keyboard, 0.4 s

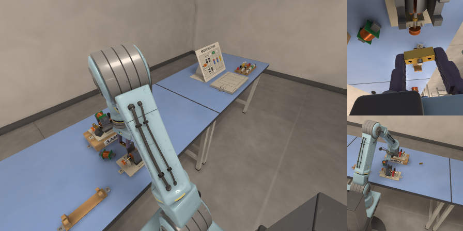R -243 539 453, -14 97 -22, 84 0 -54, 39. Base. Camera 1458, 0 65 76, 100 0 0

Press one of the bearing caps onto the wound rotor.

> a3 f58 s13 e7 x39
